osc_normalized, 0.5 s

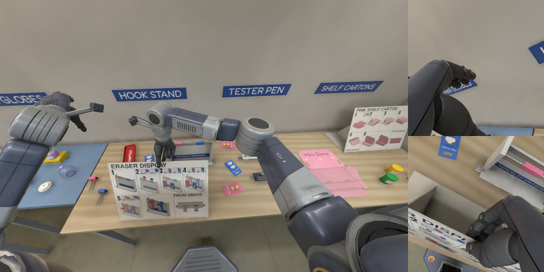R 449 157 253, -64 20 -74, 75 -6 -66, 0, tips 15 41 124, 23 53 125, 6 54 125, -9 40 62, -21 39 55. L 546 418 457, 50 31 -81, -69 -42 -59, 96, tips 15 12 123, 21 -106 124, 4 -106 125, -13 -107 122, -28 -104 102. Base. Camera 115 -4 750, 70 -6 -71, -8 -100 0

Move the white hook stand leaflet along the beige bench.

[-0.029, -0.037, 0.061, 0.000, 0.010, 0.000, 0.99, 0.000, 0.000, 0.000, -0.004, -0.008, -0.004, 0.000, 0.000, 0.000, -0.002, 0.003, -0.024, -0.004, 0.000, -0.014, 0.000, 0.000, 0.000, 0.000, 0.000, 0.000, -1.00, 0.000, 0.000, 0.000, 0.000, 0.000, 0.000, 0.000, 0.000, 0.000, 0.000, 0.000, 0.000, 0.000, 0.000, 0.000, 0.000, 0.000, 0.000]
